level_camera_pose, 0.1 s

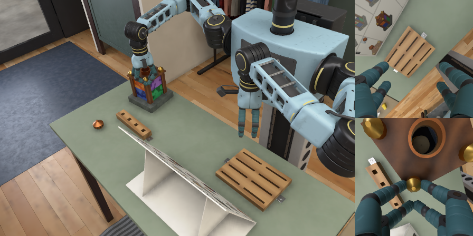R -199 730 1039, 1 100 -2, 95 0 31, 18, tips 18 -17 130, 19 17 131, -19 5 127, -19 -6 127. L 150 644 664, 0 100 0, 18 0 98, 79, tips 19 48 131, 19 -48 131, -19 -48 131, -19 48 131. Base. Camera 895, -6 67 74, 100 10 0
R450683510501600498595500531018t500500500i500500500m500500500r500500500 L538661416500600500518500598079t500500500i500500500m500500500r500500500 B500500500

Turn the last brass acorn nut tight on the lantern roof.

R449683510500600498600500508003t500513495i500479491m500491495r500509496 L538661416500600500518500598080m500499500r500501500
